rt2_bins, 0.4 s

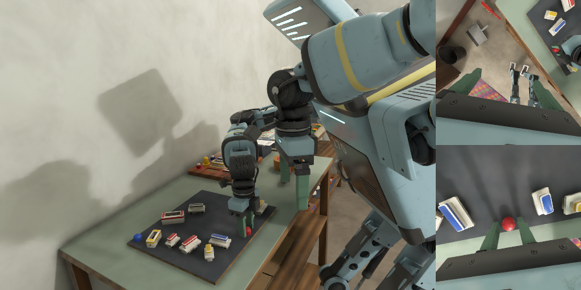R 429 37 26, -1 0 -100, -57 -82 0, 38. L 345 259 267, 0 0 -100, 0 -100 0, 110. Base. Camera 488 774 539, 1 -95 -30, -100 2 -9

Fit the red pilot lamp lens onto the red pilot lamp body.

0 128 128 126 128 128 130 255 128 128 128 128 128 128 0 128 128 128
